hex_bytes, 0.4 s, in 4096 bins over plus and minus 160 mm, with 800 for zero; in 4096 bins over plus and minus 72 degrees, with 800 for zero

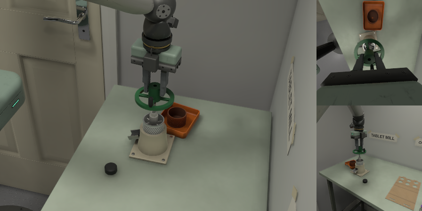R 14 605 843, 0 100 0, 94 0 -34, 31. Camera 806, 2 62 79, 100 -4 0

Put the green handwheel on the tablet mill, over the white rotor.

8067FB87F800800800FFF
